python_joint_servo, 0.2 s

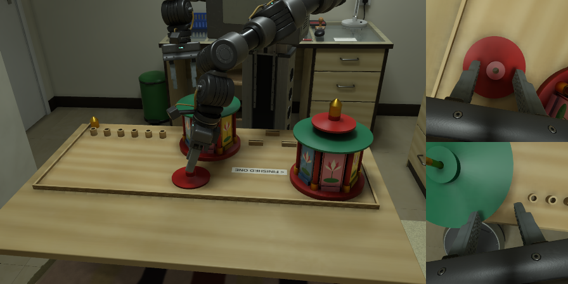R joints 110 18 -108 113 -64 -1 -29, 515 -78 183, 23 16 -96, 56 -83 0, 46. L joints 86 -10 -123 19 -53 37 70, 726 40 58, 14 -31 -94, -91 -42 0, 46. Torso joints 695. Base. Camera 1472 455 595, -79 -37 -49, -40 91 -4
right.servo_j([1.924, 0.306, -1.877, 1.968, -1.120, -0.011, -0.503])
right.gripper.move(0.046)
left.servo_j([1.501, -0.173, -2.142, 0.326, -0.928, 0.653, 1.228])
left.gripper.move(0.046)
torso.move(0.695)
base.move(0.000, 0.000, 0.000)

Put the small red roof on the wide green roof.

right.servo_j([1.903, 0.443, -1.913, 2.023, -1.114, 0.011, -0.689])
left.servo_j([1.501, -0.173, -2.144, 0.325, -0.925, 0.655, 1.230])
